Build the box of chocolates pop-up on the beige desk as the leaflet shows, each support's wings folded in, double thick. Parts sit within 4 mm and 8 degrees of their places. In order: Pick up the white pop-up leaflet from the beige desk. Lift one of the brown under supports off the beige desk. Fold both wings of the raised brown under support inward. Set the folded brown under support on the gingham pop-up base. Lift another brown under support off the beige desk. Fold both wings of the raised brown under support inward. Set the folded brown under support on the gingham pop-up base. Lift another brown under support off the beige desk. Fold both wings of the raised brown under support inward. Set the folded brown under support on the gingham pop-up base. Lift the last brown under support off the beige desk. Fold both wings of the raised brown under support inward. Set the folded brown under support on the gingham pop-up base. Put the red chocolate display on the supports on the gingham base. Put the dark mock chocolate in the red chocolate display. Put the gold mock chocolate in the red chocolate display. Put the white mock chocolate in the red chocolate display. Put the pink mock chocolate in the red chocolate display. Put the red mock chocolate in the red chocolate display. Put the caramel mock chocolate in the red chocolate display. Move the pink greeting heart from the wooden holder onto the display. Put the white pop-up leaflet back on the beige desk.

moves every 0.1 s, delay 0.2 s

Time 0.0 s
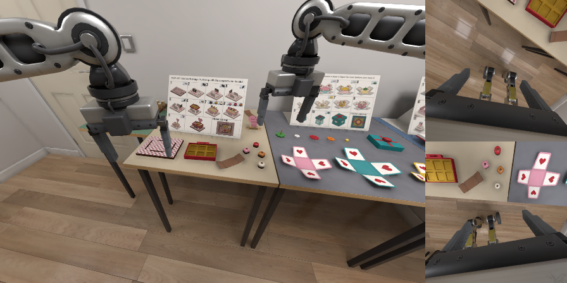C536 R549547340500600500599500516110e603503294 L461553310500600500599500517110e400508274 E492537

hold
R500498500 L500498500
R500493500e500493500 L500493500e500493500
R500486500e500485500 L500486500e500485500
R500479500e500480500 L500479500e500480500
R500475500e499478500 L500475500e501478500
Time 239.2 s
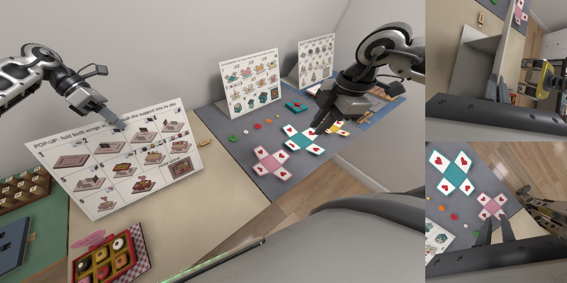C550 R579574329500600500504500400020e626525275 L432576329559579484544451425003e399536266 E480550

L500506500
hold
hold
hold
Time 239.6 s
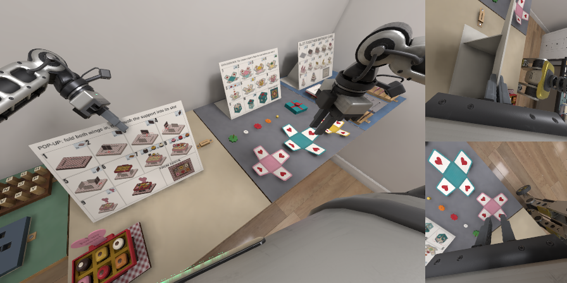C550 R579574329500600500504500400020e626525275 L432578330559579482544450425003e400537268 E480550

L500506500501500500540
L500506500501500500540
L500502500500499500540
L499499499500499500540
L500500500500500500531
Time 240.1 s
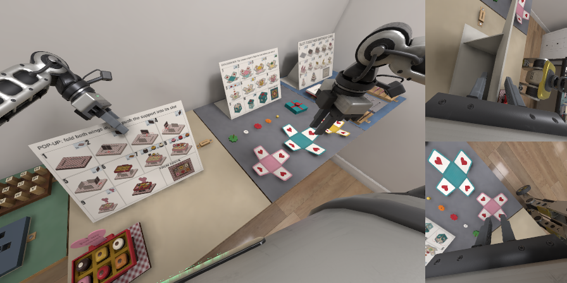C550 R579574329500600500504500400020e626525275 L433579330559579482544450425043e400537267 E480550

L500500500
L500498500
L500494500
L500488500
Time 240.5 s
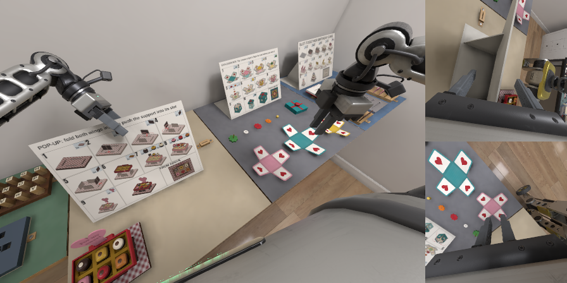C550 R579574329500600500504500400020e626525275 L433579330559579482544450425085e400537267 E480550

L500482500
L500475500
L500470500
L500469499
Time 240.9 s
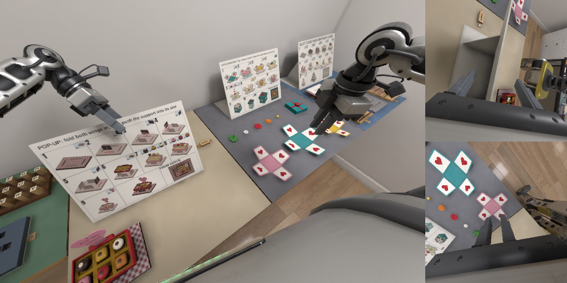C550 R579574329500600500504500400020e626525275 L433575330559579483544450425085e399535267 E480550

L500469497
L500472491
L500477481
L500482469e475492473
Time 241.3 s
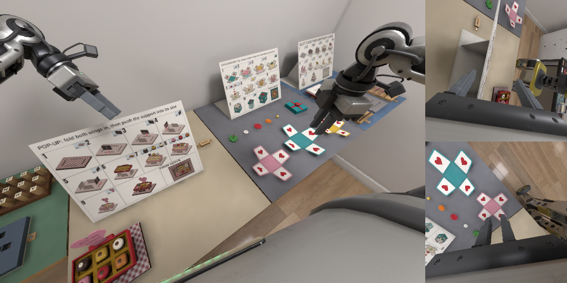C550 R579574329500600500504500400020e626525275 L432561329559579483544450425085e399529267 E480550

L501487458e470493464
L501491453
L501494455
L501496464
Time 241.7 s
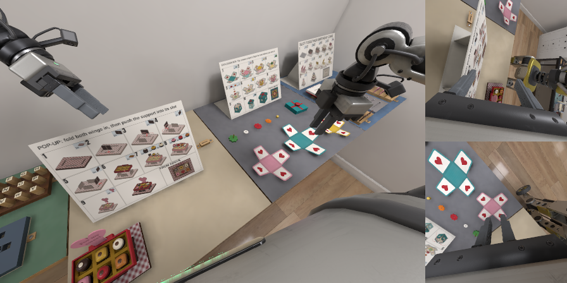C550 R579574329500600500504500400020e626525275 L433553314559579483544451425085e387526252 E480550

L500498476
L500499487
L500499495
hold
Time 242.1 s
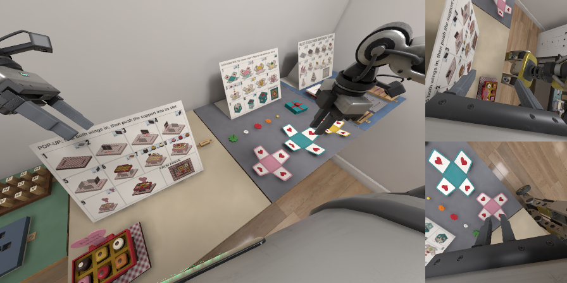C550 R579574329500600500504500400020e626525275 L434551300559579483544451425085e382527243 E480550

L500500500
hold
hold
hold
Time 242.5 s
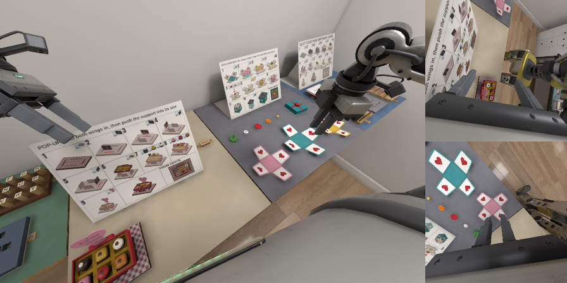C550 R579574329500600500504500400020e626525275 L434551300559579483544450425085e382527242 E480550

hold
hold
hold
hold
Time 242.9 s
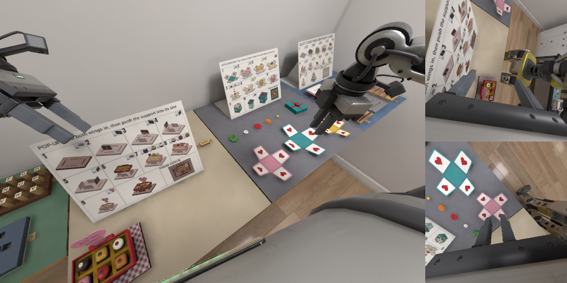C550 R579574329500600500504500400020e626525275 L434551300559579483544450425085e382527242 E480550

hold
hold
hold
hold
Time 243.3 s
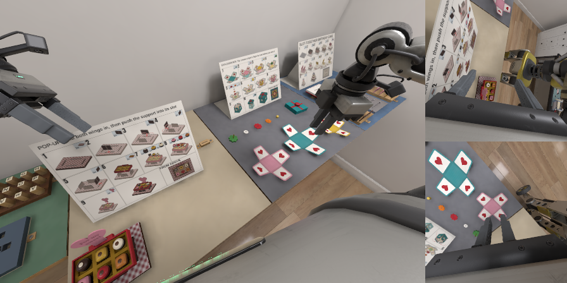C550 R579574329500600500504500400020e626525275 L434551300559579483544450425085e382527242 E480550

done
